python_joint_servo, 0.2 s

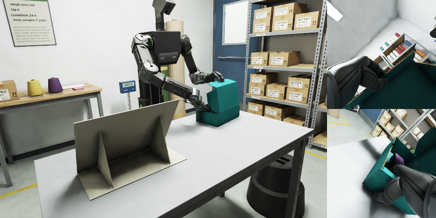R joints 55 29 -93 74 96 -37 -55, 470 -64 815, 0 -4 -100, 8 100 -4, 24, tips 13 21 104, 17 59 105, 3 57 105, -10 53 102, -23 56 92. L joints 5 22 -41 112 -70 -33 84, 518 48 1046, 86 -19 -47, -46 10 -88, 0, tips 14 -34 103, 18 -46 105, 4 -45 106, -11 -44 104, -23 -41 92. Torso joints 844. Base. Camera 1233 -1080 1281, -71 64 -29, 68 73 -5
right.servo_j([0.957, 0.513, -1.630, 1.283, 1.672, -0.654, -0.965])
right.gripper.move(0.024)
right.move_thumb(0.013, 0.021, 0.104)
right.move_index(0.017, 0.059, 0.105)
right.move_middle(0.003, 0.057, 0.105)
right.move_ring(-0.010, 0.053, 0.102)
right.move_little(-0.023, 0.056, 0.092)
left.servo_j([0.091, 0.384, -0.723, 1.963, -1.213, -0.581, 1.463])
left.gripper.move(0.000)
left.move_thumb(0.014, -0.034, 0.103)
left.move_index(0.018, -0.046, 0.105)
left.move_middle(0.004, -0.045, 0.106)
left.move_ring(-0.011, -0.044, 0.104)
left.move_little(-0.023, -0.041, 0.092)
torso.move(0.844)
base.move(0.000, 0.000, 0.000)

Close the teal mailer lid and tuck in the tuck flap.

right.servo_j([0.951, 0.498, -1.643, 1.256, 1.659, -0.654, -0.964])
right.move_thumb(0.013, 0.022, 0.104)
right.move_index(0.018, 0.059, 0.105)
left.servo_j([0.084, 0.370, -0.717, 1.935, -1.262, -0.563, 1.508])
left.move_thumb(0.015, -0.049, 0.097)
left.move_index(0.017, -0.036, 0.102)
left.move_middle(0.003, -0.039, 0.103)
left.move_ring(-0.010, -0.037, 0.100)
left.move_little(-0.024, -0.041, 0.092)
torso.move(0.843)
